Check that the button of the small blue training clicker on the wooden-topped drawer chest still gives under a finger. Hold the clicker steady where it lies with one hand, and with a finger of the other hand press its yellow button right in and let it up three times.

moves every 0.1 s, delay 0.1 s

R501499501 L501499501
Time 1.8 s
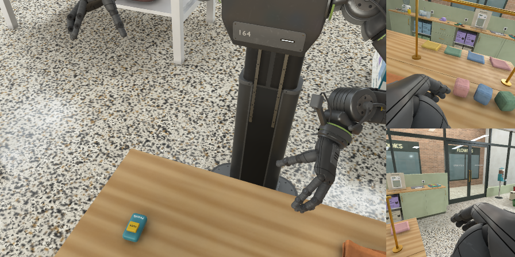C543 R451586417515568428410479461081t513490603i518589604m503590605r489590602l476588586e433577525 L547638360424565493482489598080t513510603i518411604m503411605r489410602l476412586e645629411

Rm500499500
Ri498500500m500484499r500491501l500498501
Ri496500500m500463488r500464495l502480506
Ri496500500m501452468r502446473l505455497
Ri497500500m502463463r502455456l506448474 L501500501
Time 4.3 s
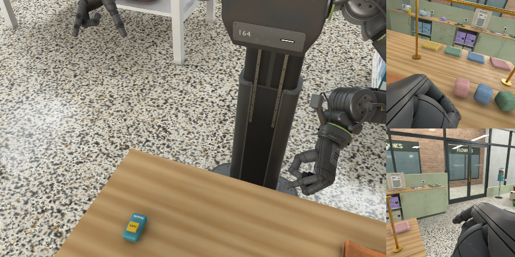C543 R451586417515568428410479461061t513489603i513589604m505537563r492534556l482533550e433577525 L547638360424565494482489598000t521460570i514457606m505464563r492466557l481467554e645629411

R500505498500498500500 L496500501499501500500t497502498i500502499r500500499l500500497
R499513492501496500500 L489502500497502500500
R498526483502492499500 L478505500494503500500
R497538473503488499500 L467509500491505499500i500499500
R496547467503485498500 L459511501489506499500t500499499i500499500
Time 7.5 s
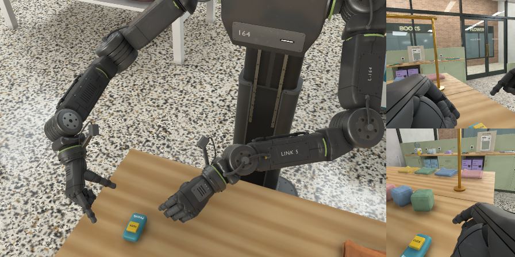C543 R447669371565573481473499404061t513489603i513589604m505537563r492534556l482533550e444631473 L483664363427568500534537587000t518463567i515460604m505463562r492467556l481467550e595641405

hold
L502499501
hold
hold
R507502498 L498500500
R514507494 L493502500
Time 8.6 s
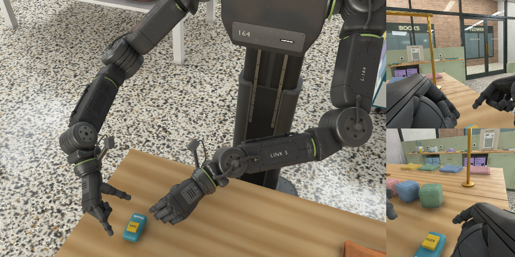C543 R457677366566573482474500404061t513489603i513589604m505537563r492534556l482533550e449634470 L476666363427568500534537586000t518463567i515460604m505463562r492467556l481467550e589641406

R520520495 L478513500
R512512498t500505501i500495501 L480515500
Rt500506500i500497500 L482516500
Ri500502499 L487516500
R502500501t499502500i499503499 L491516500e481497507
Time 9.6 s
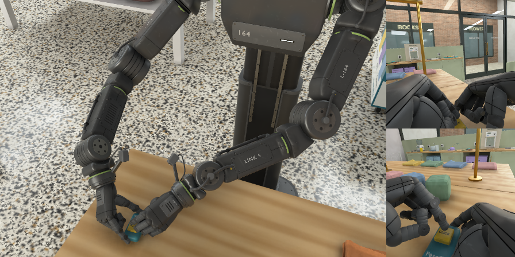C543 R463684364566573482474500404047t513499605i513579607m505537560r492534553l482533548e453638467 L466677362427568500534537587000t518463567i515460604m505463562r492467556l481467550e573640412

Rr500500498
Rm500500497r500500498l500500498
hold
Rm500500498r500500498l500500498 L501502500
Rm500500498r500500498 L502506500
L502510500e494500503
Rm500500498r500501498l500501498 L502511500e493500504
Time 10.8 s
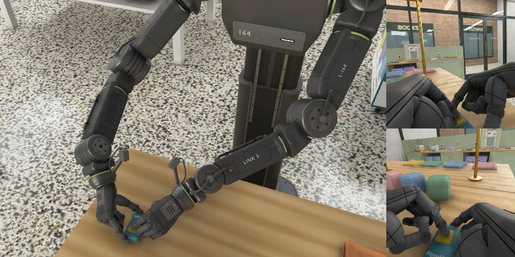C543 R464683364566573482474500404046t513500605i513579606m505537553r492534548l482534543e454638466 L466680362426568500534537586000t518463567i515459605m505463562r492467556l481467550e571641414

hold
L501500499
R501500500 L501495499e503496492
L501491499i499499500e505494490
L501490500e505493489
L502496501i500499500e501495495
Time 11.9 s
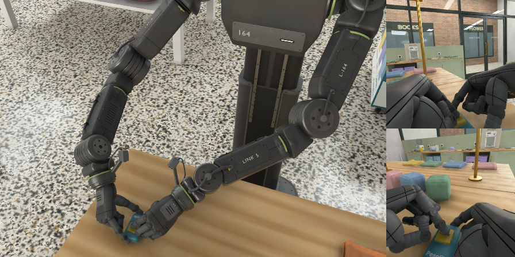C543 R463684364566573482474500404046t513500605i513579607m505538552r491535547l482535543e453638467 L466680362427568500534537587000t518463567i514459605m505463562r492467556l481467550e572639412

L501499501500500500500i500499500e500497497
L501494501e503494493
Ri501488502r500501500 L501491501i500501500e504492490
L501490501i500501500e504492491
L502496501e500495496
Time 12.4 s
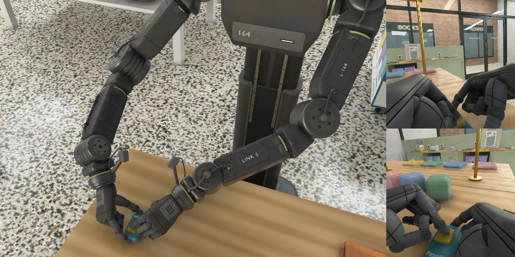C543 R463684364566573482474500404046t513500605i513579607m505538552r491535547l482535543e453638467 L466679362427568500534537587000t518463567i515460605m505463562r492467556l481467550e572638410

Rt499510501i500489501 L502504501e496499501
L502509501e493501505
L501510501e492502506
L502507501
L502504500
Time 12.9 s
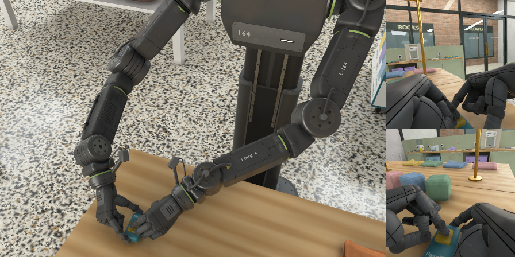C543 R463684364566573482474500404046t513499605i514578607m505538552r491536547l482535543e453638467 L466680362427568500534537586000t518463567i515460605m505463562r492467556l481467550e572638410

L501499500
Rt501510501i500488501 L501494500
L501491500
L501489500
hold
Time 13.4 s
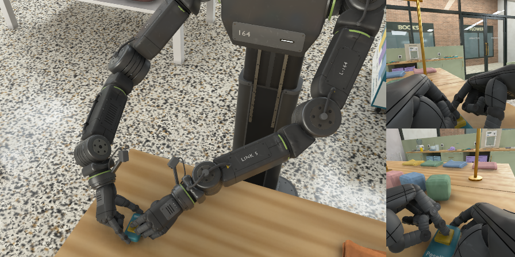C543 R463684364566573482474501404046t513499605i514578607m505538552r491536547l482535543e453638467 L466679362427568500534537586000t518463567i515460605m505463562r492467556l481467550e573637409

hold
hold
L502498501
hold
hold
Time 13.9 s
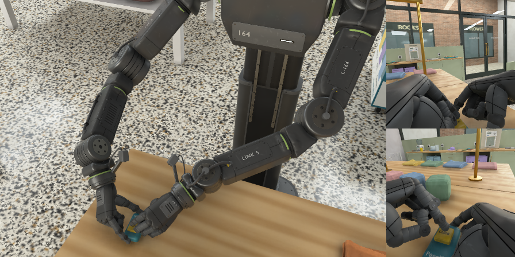C543 R463684364566573482474500404046t513499605i514578607m505538552r491536547l482535543e453638467 L466677362427568500534537587000t518463567i515460605m505463562r492467556l481467550e573636407

hold
Rt500506501i500495501 L503493501e502494494
Rt500499500i500499500 L506487501e508491489
Ri500501500 L511479500e517487482
Rt500499500i500501500 L516474501
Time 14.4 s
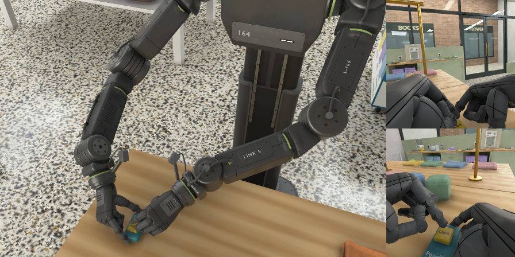C543 R463684364566573482474500404048t513498605i514579607m505538552r491536547l482535543e453638467 L466675362427568500534537587000t518463567i515460605m505463562r492467556l481467550e575635406

Rt500498500i500502500 L522470501
R501497501t500498500i500502500 L525470502
R498490502t500494498i500506498m500499504r500500501l500500501 L526470501
R493480503i499507498m500498506r500498505l501498503 L527471501
R484466505t500495499m500499507r500499504l501498504 L527471501
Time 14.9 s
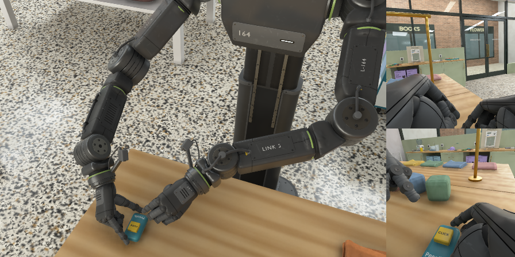C543 R463682364566573482474501404054t513493604i514583606m505537554r491536548l482535544e453638467 L475664362427568500534537587000t518463567i515460605m505463562r492467556l481467550e586629397

R476456507m500500505l500499502e480480507 L528472501e530481485
R471451509m500500504r500500502l500500501e478477507 L527473501
R469452510m500500503l500500501 L526475501
R473461509r500500502 L522479501
R479471507r500500502l500500501 L517485501
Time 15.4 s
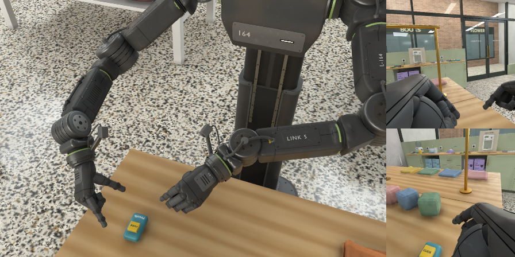C543 R452666367566573482473500404060t513490603i513588604m505536562r491534552l482533547e445631471 L486653362427568500534537587000t518463567i515460605m505463562r492467556l481467550e599622392

R488483504l500500501 L510491501
Rr500500502l500500501
R499497501l500500501
Rl501500501 L502499501
Rr500499501
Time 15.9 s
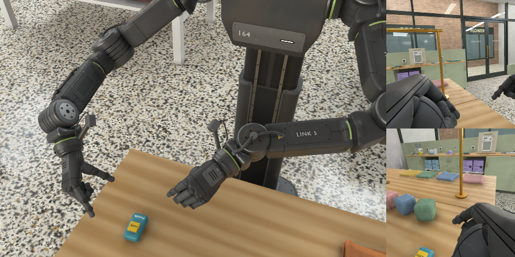C543 R448660368566573482474500404060t513489603i513588604m505536562r491534555l481533549e443627471 L489650362427568500534537587000t518463567i515460605m505463562r492467556l481467550e603620390

Rl501500501
hold
hold
hold
hold
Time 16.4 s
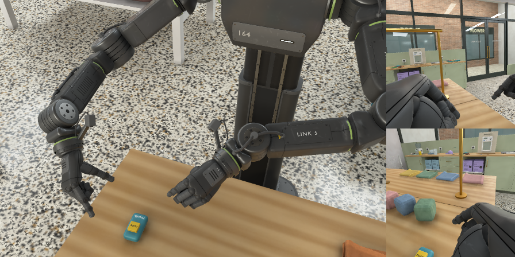C543 R448660368566573482474500404060t513489603i513588604m505536562r492533556l482533550e443627471 L489650362427568500534537587000t518463567i515460605m505463562r492467556l481467550e603620390

hold
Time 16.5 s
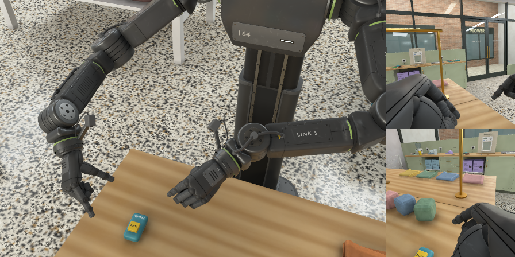C543 R448660368566573482474500404060t513489603i513588604m505536562r492533556l482533550e443627471 L489650362427568500534537587000t518463567i515460605m505463562r492467556l481467550e603620390

hold
hold
hold
hold
hold
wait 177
done
